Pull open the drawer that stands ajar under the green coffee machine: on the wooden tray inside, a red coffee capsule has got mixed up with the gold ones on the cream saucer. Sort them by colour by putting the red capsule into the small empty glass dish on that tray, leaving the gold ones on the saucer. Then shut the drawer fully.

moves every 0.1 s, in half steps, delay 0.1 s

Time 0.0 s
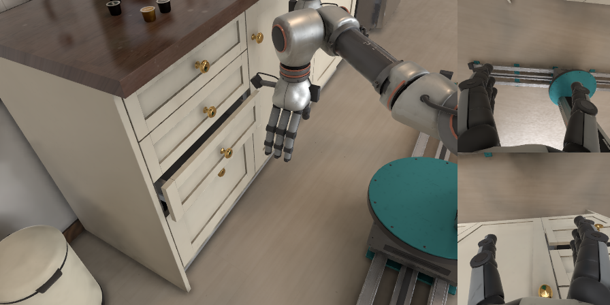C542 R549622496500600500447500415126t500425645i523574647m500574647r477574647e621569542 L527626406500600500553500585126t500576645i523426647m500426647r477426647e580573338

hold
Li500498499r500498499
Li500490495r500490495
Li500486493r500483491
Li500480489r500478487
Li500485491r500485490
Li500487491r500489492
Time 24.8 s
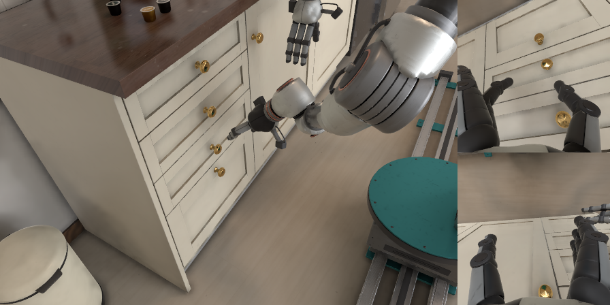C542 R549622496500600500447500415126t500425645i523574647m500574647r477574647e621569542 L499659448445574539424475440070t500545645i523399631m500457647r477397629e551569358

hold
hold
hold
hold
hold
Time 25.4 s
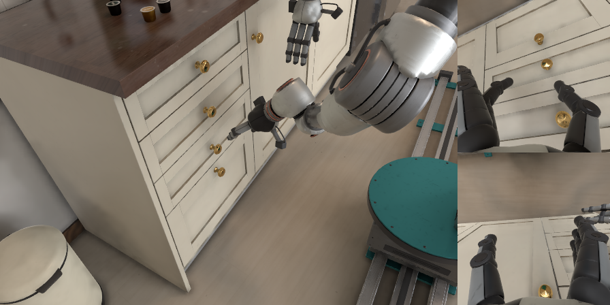C542 R549622496500600500447500415126t500425645i523574647m500574647r477574647e621569542 L499659448445574539424475440070t500545645i523399631m500457647r477397629e551569358

done
